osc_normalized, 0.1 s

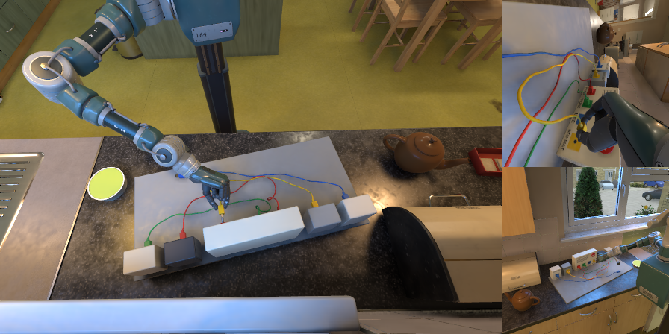R 636 -78 92, 71 -3 -71, 6 100 1, 5, tips 15 32 124, 16 59 125, 7 45 63, -10 42 56, -22 41 51. Base. Camera 875 -23 769, -45 8 -89, 23 97 -3

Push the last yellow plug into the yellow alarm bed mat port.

[0.008, 0.003, 0.000, 0.005, -0.010, 0.031, 1.00, 0.000, 0.000, 0.000, 0.000, 0.000, 0.000, 0.000, 0.000, 0.000, 0.000, 0.000, 0.000, 0.000, 0.000, 0.000, 0.000, 0.000, 0.000]
